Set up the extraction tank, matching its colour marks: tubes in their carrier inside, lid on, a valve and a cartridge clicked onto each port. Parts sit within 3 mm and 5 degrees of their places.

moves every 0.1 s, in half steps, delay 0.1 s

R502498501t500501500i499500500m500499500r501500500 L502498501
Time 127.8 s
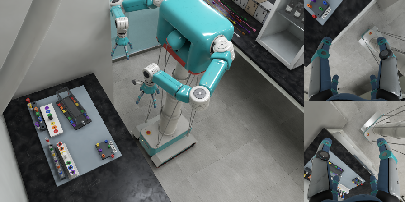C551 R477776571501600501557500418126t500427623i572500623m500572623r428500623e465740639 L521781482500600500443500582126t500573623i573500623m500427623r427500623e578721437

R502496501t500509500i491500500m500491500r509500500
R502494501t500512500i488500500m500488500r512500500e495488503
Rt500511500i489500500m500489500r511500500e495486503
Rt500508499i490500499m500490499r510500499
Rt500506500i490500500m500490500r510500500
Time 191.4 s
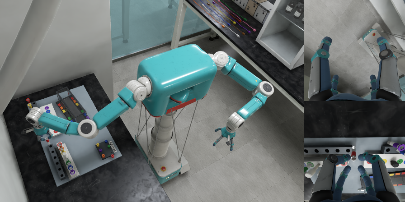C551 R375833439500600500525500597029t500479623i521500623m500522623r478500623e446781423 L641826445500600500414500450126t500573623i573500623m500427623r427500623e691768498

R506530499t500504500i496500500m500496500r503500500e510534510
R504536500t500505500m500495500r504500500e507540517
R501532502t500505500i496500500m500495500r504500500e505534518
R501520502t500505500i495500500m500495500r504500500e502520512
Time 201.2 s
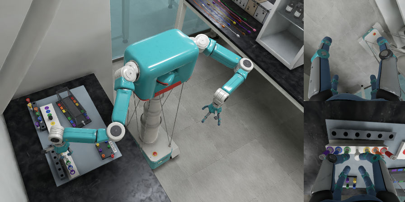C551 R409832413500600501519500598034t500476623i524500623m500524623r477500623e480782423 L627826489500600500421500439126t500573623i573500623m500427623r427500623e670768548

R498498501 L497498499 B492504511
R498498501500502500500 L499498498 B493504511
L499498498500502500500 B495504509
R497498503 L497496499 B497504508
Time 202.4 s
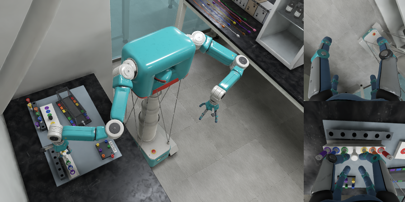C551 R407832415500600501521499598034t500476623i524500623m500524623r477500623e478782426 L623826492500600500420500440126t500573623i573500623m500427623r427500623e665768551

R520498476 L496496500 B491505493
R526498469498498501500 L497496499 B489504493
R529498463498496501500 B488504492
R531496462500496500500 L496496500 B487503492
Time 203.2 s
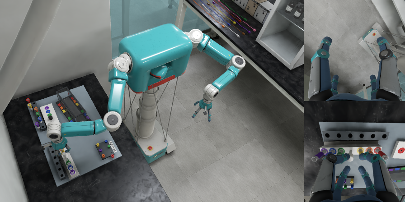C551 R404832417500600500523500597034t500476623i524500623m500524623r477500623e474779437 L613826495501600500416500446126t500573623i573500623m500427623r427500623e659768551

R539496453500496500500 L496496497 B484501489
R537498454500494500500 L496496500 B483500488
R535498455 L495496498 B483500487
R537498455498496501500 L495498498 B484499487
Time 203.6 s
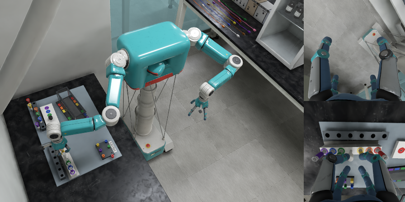C551 R404832417500600500523500597034t500476623i524500623m500524623r477500623e472777445 L607826498500600500414500449126t500573623i573500623m500427623r427500623e655768551

R537496455498496501500 L497498499 B485499487
R536496454500496500500 L499498498 B485498486
R530498460500496500500 L495496498 B485498485
R530498464500496500500 L496496500498502501500 B486497485
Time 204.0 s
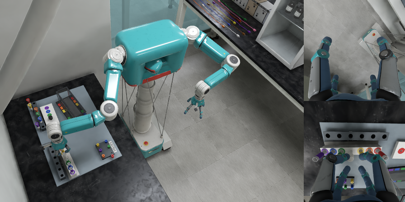C551 R405832417500600500523500597034t500476623i524500623m500524623r477500623e468775452 L601826500500600500412500452126t500573623i573500623m500427623r427500623e651768553

R529496467500496500500 L497498499 B488497486
R531496465499496498500 L500498500500500500500 B489497486
R525498468499496498500 L498498501 B490496487
R521498473500496500500 B491496489
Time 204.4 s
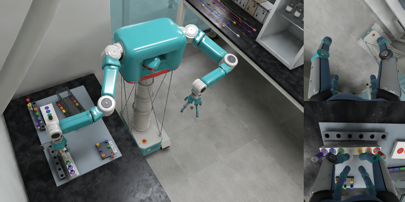C551 R404831417500600500523500597034t500476623i524500623m500524623r476500623e464774458 L596826503500600499411500455126t500573623i573500623m500427623r427500623e648768554

R521496477 L500498504 B493495490
R519498481498498501500 L500498504500498500500 B494495490
R514498484 B496495492
R509498492500498500500 L500496504 B498495493
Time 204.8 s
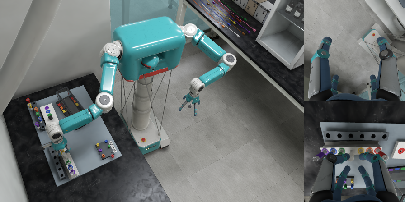C551 R405832417500600500522500597034t500476623i524500623m500524623r476500623e461773462 L593826505500600500410500456126t500573623i573500623m500427623r427500623e646768555

R507496493 L503496505
R510498493500498500500 L503498505500498500500
R510498493500498500500 L503498505
R508498494500498500500 L503498505500498500500
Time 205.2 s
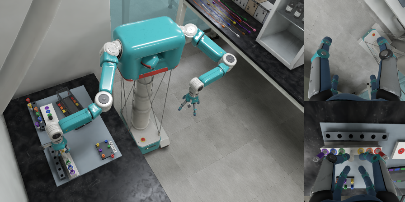C551 R405832417500600500522500597034t500476623i524500623m500524623r477500623e461772463 L593826505500600500410500456126t500573623i573500623m500427623r427500623e646768554

R505496497 L502498503
R503498498
L499496503
hold
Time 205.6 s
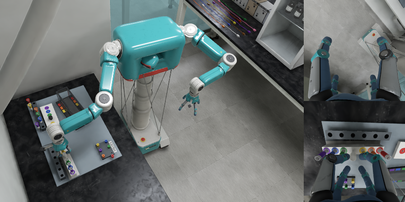C551 R406832415499600500522500598034t500476623i524500623m500524623r476500623e461772463 L594826506500600500410500456126t500573623i573500623m500427623r427500623e647768555

hold
R503512501 B500500500
R504528499499498498500t500504500i495500500m500495500r505500500
R504536499t500505500i494500500m500494500r506500500
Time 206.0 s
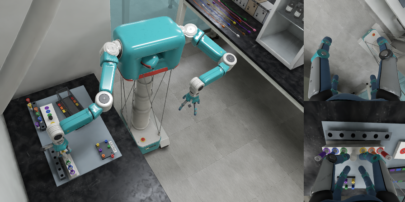C551 R407834415500600500521500598034t500476623i524500623m500524623r477500623e461774463 L594826506500600500410500456126t500573623i573500623m500427623r427500623e647768555

R500532500t500505500
R500518500t500505500i494500500m500494500r506500500
R498504501t500505500i494500500m500494500r506500500
Rt500505500i494500500m500494500r506500500
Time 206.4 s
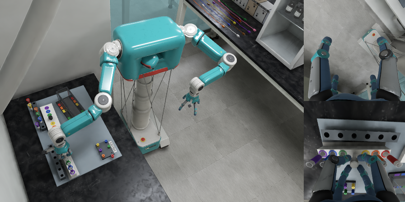C551 R407840415500600500521500598023t500482623i518500624m500518624r482500624e460776464 L594826506500600500410500456126t500573623i573500623m500427623r427500623e647768555

Rt500505500i494500500m500494500r506500500
Rt500501499i497500498m500497498r503500498
Rt500509495i485500491m500484491r516500491
R501494502t500518489i473500482m500473482r527500482
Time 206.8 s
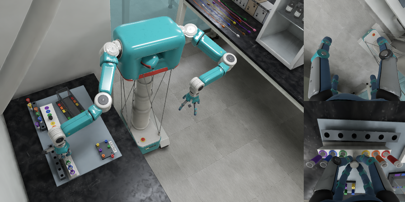C551 R407840415500600500521500598017t500485624i515500624m500515624r485500624e460776464 L594826506500600500410500456126t500573623i573500623m500427623r427500623e647768555

R501476502t500523485i467500475m500468475r533500475
R498452501i468500476
R498436501t500521486
R499428503i469500477m500469477
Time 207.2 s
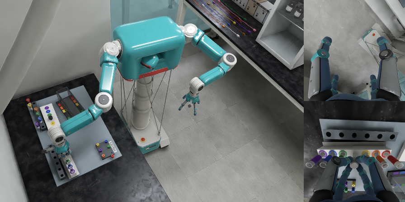C551 R407834415500600500521500598013t500487622i513500623m500513623r487500623e461772463 L594826506500600500410500456126t500573623i573500623m500427623r427500623e647768555

R499424503
R498426508
R494434535
R494442567500498500500
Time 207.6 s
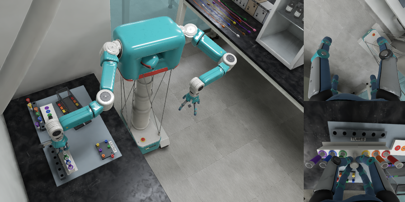C551 R407821415500600500521500598013t500487622i513500623m500513623r487500623e463766462 L594826506500600500410500456126t500573623i573500623m500427623r427500623e647768555

R492458589500496500500
R492470601500496500500
R490476605500496500500
R488478606502496499500e523488502
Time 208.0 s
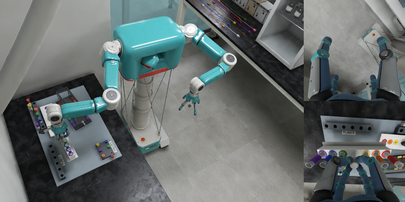C551 R405811435500600499518501598013t500487622i513500623m500513623r487500623e473765462 L594826506500600500410500456126t500573623i573500623m500427623r427500623e647768555

R488480606502496499500e516478499
R490480608502496499500
R488478606500496500500e501482497
R488478606500496500500e494470494
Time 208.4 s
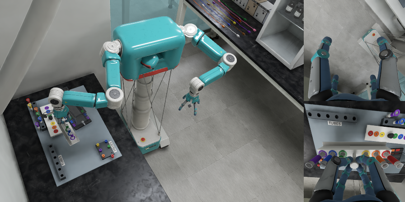C551 R403807458500600500515500599013t500487622i513500623m500513623r487500623e475761462 L594826506500600500410500456126t500573623i573500623m500427623r427500623e647768555

R490478605502496499500e484476494
R490478605502496499500
R487480604500496500500
R488480606501496502500e453476495
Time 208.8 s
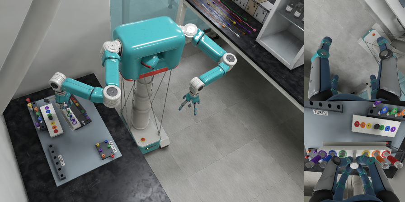C551 R401804478500600500513500599013t500487622i513500623m500513623r487500623e471758461 L594826506500600500410500456126t500573623i573500623m500427623r427500623e647768555

R489484603501496502500e449462495
R492494596502496499500e441474498
R493512569502496499500
R495526539
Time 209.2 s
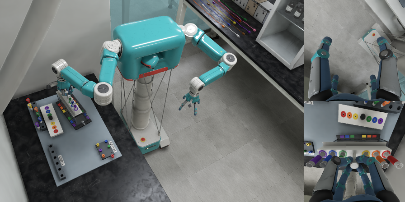C551 R399801499500600500510500599013t500487622i513500623m500513623r487500623e460752460 L594826506500600500410500456126t500573623i573500623m500427623r427500623e647768555

R498520516500498500500
hold
hold
hold
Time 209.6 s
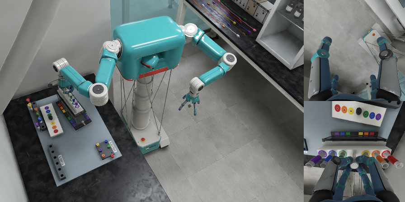C551 R399806504500600500509500600013t500487622i513500623m500513623r487500623e456754460 L593826506500600500410500456126t500573623i573500623m500427623r427500623e647768555

R500506500
R501516502502500499500
R501520502
R498522501
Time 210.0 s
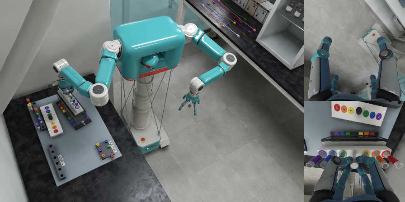C551 R399808505500600501509499600013t500487622i513500623m500513623r487500623e457756460 L593826506500600500410500456126t500573623i573500623m500427623r427500623e647768555

R500530500
R501538502
R499546503
R498554501
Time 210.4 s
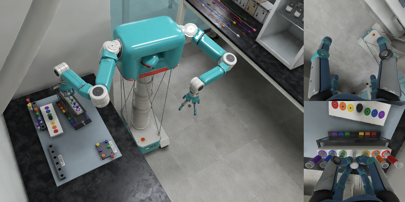C551 R399816505501600501509499600013t500487622i513500623m500513623r487500623e457760461 L594826506500600500410500456126t500573623i573500623m500427623r427500623e647768555

R498558501
R501556502
R501548502
R500538500
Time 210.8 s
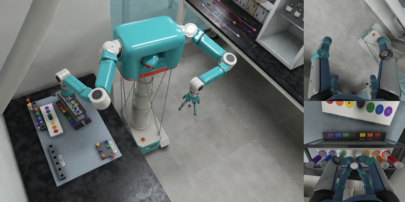C551 R399828504501600501509499600013t500487622i513500623m500513623r487500623e457765462 L593826506500600500410500456126t500573623i573500623m500427623r427500623e647768555

R498520501
hold
hold
hold
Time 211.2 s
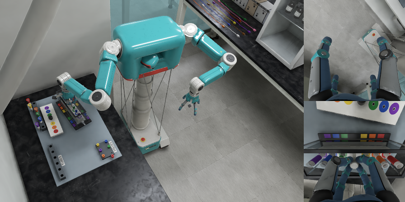C551 R399833504500600501509499600013t500487622i513500623m500513623r487500623e457769462 L593826506500600500410500456126t500573623i573500623m500427623r427500623e647768555

hold
hold
R501500502
R503506501
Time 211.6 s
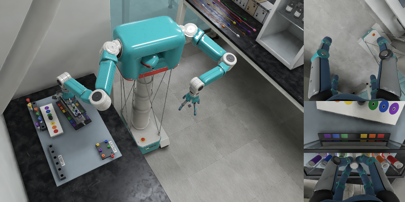C551 R399833504500600501509499600013t500487622i513500623m500513623r487500623e457769462 L593826506500600500410500456126t500573623i573500623m500427623r427500623e647768555

R500508500
R500508500
hold
R498496501
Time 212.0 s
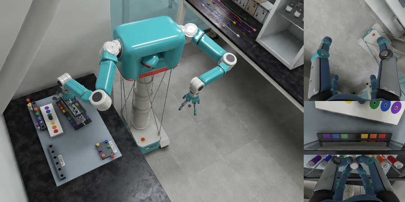C551 R399835504500600501509499600013t500487622i513500623m500513623r487500623e457770462 L594826506500600500410500456126t500573623i573500623m500427623r427500623e647768555

R498496501
hold
hold
hold
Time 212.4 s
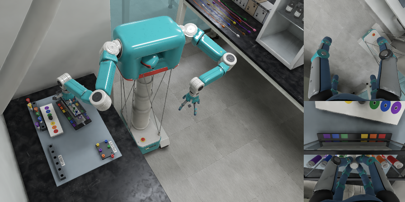C551 R399835504500600501509499600013t500487622i513500623m500513623r487500623e457769462 L594826506500600500410500456126t500573623i573500623m500427623r427500623e647768555

hold
R501498502t500515491i477500486m500477486r524500485
Rt500505498i493500497m500493497r508500497
Rt500499500i501500500m500501500r499500500
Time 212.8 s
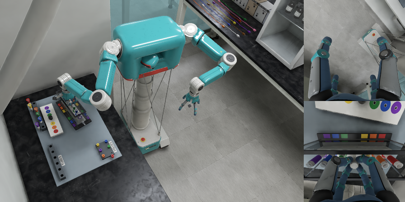C551 R399835504500600501509499600014t500486622i514500623m500514623r486500623e458770462 L594826506500600500410500456126t500573623i573500623m500427623r427500623e647768555

Rt500498500i502500500m500502500r498500500
Rt500497499i502500499m500502499r497500499
hold
Rm500501500
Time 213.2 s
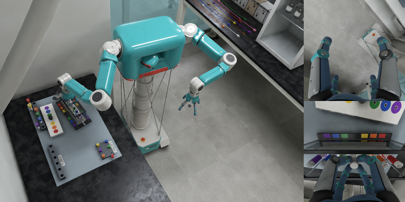C551 R399835504500600501509499600019t500483622i516500623m500516623r484500623e458769462 L594826506500600500410500456126t500573623i573500623m500427623r427500623e647768555

Rt500501500i501500500m500501500
R498492501i502500500m500502500r499500500
R498472501t500500501
R498452501500502500500t500494501i506500500m500507500r494500500
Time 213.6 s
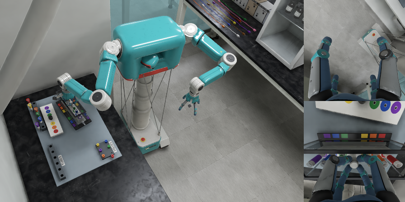C551 R399834504500600501509499600020t500483622i517500623m500517623r483500623e458769462 L593826506500600500410500456126t500573623i573500623m500427623r427500623e647768555

R501444502500508500500t500491501i508500501m500509501r491500501
R498446501500520500500m500508500r492500500
R491456497500542500500t500495500m500505500
R482472490500560500500i503500500r498500500
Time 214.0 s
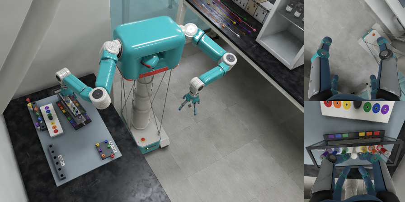C551 R399823504500600501520499598036t500475623i524500623m500525623r475500623e457763461 L594826506500600500410500456126t500573623i573500623m500427623r427500623e647768555

R476488485500568500500
R473500484500570500500
R470506484500568500500
R470510484500568500500
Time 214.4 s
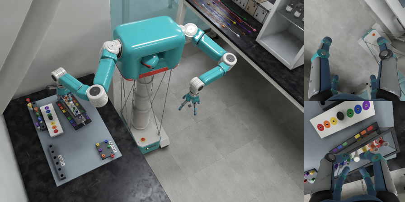C551 R394821501500600500564499577039t500474623i526500623m500526623r474500623e454758461 L594826506500600500410500456126t500573623i573500623m500427623r427500623e647768555

R473512484500570500500
R474512486500570500500
R474514486500570500500
R471514485500570500500
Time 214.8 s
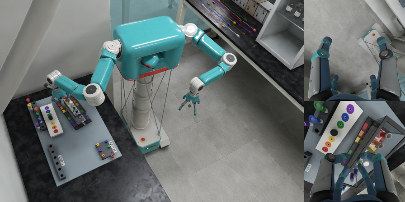C551 R387825497501600500596499529039t500474623i526500623m500526623r474500623e448757461 L594826506500600500410500456126t500573623i573500623m500427623r427500623e647768555

R473514484500570500500
R474514486501570502500
R474514486501570502500
R471514485500570500500
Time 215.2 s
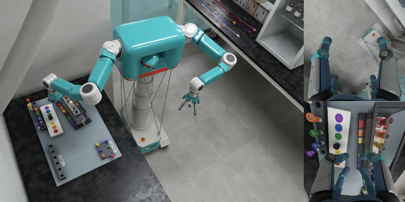C551 R381828493500600500597500478039t500474623i526500623m500526623r474500623e444756462 L594826506500600500410500456126t500573623i573500623m500427623r427500623e647768555

R473514484500570500500
R474514486500570500500
R474514486500568500500
R474514486500570500500
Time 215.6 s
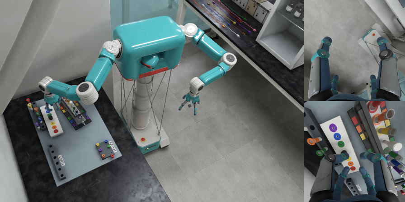C551 R376832490500600500574500433039t500474623i526500623m500526623r474500623e440757463 L594826506500600500410500456126t500573623i573500623m500427623r427500623e647768555

R474516486500570500500
R477518487500570500500
R477520487501570502500
R478522488500570500500
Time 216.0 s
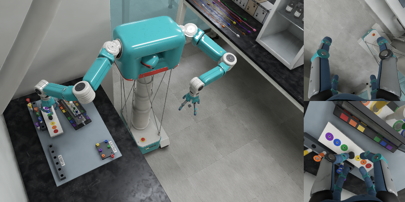C551 R371836487500600500537500407039t500474623i526500623m500526623r474500623e436757464 L594826506500600500410500456126t500573623i573500623m500427623r427500623e647768555

R482526490500570500500
R487528494500566500500
R491530497500556500500
R494526499500542500500e494528506
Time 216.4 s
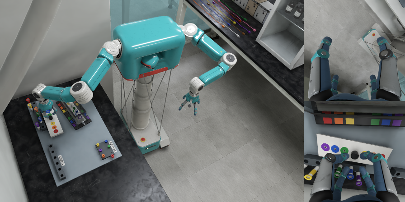C551 R368842485500600500488500401039t500474623i526500623m500526623r474500623e433760466 L593826506500600500410500456126t500573623i573500623m500427623r427500623e647768555

R497516499500524500500
R500504500
hold
hold
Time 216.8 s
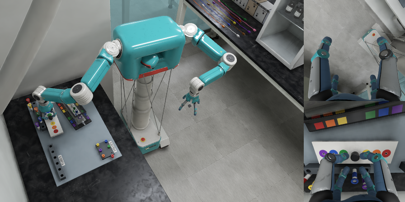C551 R367845485500600500474500404039t500474623i526500623m500526623r474500623e432764467 L594826506500600500410500456126t500573623i573500623m500427623r427500623e647768555

R503512501e508526502
R503528501t500504500i496500500m500496500r504500500e511544505
R502534499t500505500i495500500r505500500e508552509
R500530500t500505500i495500500m500495500r505500500e509550511
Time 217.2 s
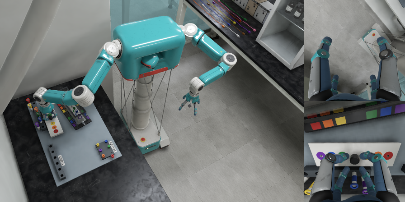C551 R367849485500600500474500404036t500476623i525500623m500525623r475500623e433768467 L594826506500600500410500456126t500573623i573500623m500427623r427500623e647768555

R501518502t500505500i495500500m500495500r505500500e507532507
Rt500505500i495500500m500495500r505500500
Rt500505500i495500500m500495500r505500500
Rt500505500i495500500m500495500r506500500
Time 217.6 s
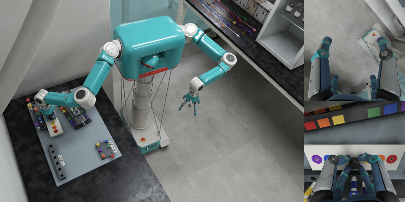C551 R368852485500600500474500403025t500482623i520500623m500520623r481500623e435775469 L594826506500600500410500456126t500573623i573500623m500427623r427500623e647768555

Rt500500499i494500500m500499500r501500500
Rt500505497i492500496m500492496r508500496
R498496501t500514492i480500488m500480488r521500488
R498476501t500521488i472500480m500471481r530500480e506502498
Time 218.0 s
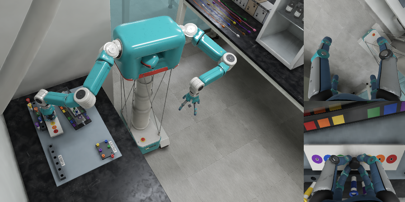C551 R368852485500600500474500403022t500483623i517500624m500518623r482500624e435775469 L594826506500600500410500456126t500573623i573500623m500427623r427500623e647768555

R498452501t500517491i476500485m500475486r526500484e511498495
R501434502t500518489i475500483m500473483r529500481e513486491
R501424502t500516491i478500486m500476486r526500484
R498420501t500518490i475500484m500473483r529500481
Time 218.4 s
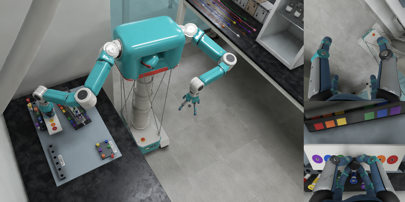C551 R368842485500600500474500403019t500485622i515500622m500518622r482500623e437774468 L593826506500600500410500456126t500573623i573500623m500427623r427500623e647768555

R498422501t500520488i472500481m500470480r531500478
R499424503t500521487i471500480m500469479r533500477
R499424503500498500500
R499434503500488500500
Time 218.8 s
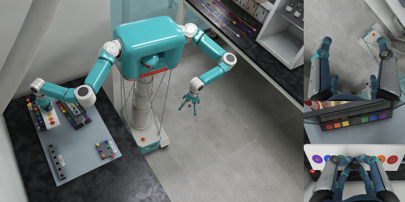C551 R368826485500600500474500403019t500485622i515500622m500518622r483500623e437765465 L593826506500600500410500456126t500573623i573500623m500427623r427500623e647768555

R501448502500474500500m499469479
R509464506500456500500
R516478513500440500500
R522486515499432498500
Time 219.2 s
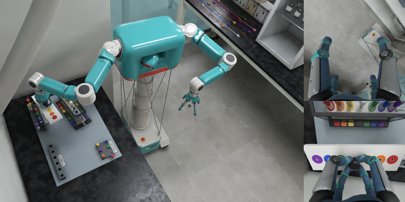C551 R369817485500600500498500400019t500485622i515500622m500518622r483500623e438761464 L593826506500600500410500456126t500573623i573500623m500427623r427500623e647768555

R522490515500432500500
R523492516500430500500
R524494518500430500500
R524494518500432500500
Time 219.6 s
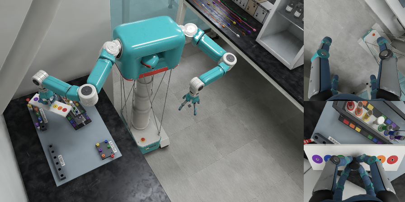C551 R374816489500600500553500415019t500485622i515500622m500518622r483500623e443761463 L593826506500600500410500456126t500573623i573500623m500427623r427500623e647768555

R523494516500432500500m499469479
R523496516499430498500i471501480m499469479
R523496516499430498500i471501480m499469478
R523496516500432500500i471501480m499469478
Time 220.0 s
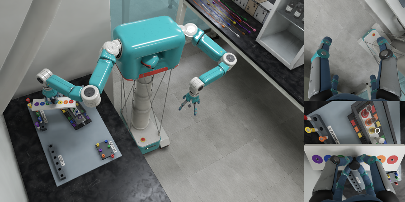C551 R380816492500600500588500452019t500485622i515500622m500518622r483500623e446763463 L593826506500600500410500456126t500573623i573500623m500427623r427500623e647768555

R523496516500432500500i471501480m498469478
R524496518500432500500m498469479r533501477
R524496518500430500500m498469479r533501477
R523494516500430500500m498469479r533501477
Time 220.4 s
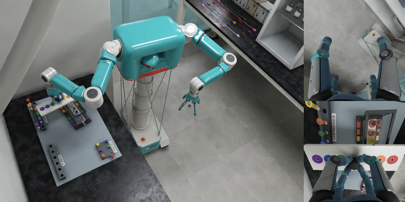C551 R385816495500600500600500501019t500485622i515500622m500518622r483500623e449765462 L593826506500600500410500456126t500573623i573500623m500427623r427500623e647768555

R523494516500432500500i472501480m498469478r533501476
R523496516499432498500i472501480m498469478r533501476
R524496518499430498500i472501481m498469479r533501477e516522502
R524498518500430500500i472501481m498469479r533501477e516518502
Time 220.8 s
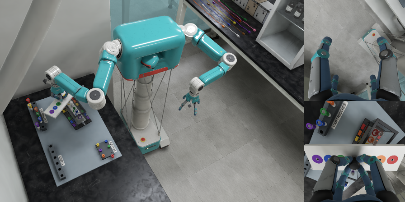C551 R390815499500600500587500550019t500485622i515500622m500518622r483500623e452768463 L593826506500600500410500456126t500573623i573500623m500427623r427500623e647768555

R523498516498432501500i472501481m498469479r533501477e512500499
R523498516499432498500i472501480m498469478r533501476
R523498516499430498500i472501480m498469478r533501476
R523502516500430500500i472501480m498469478r533501476e515492497
